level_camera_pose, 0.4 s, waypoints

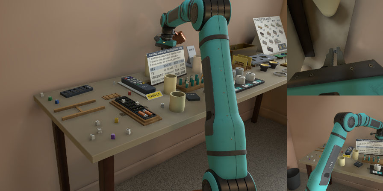R 130 398 1481, -7 100 4, -84 -8 53, 11. Camera 470, 1 39 92, 100 -3 0
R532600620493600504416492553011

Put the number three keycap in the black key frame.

R523576609492600504411491545008
